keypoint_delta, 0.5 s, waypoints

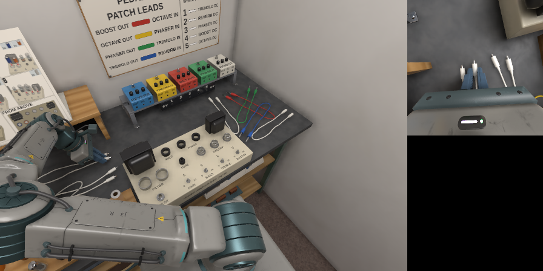R -387 636 426, 31 94 14, 40 1 -92, 10. Base. Head -30 50. Camera 666, 0 76 65, 100 0 0

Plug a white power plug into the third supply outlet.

R640467591469499519478499551 B500500500
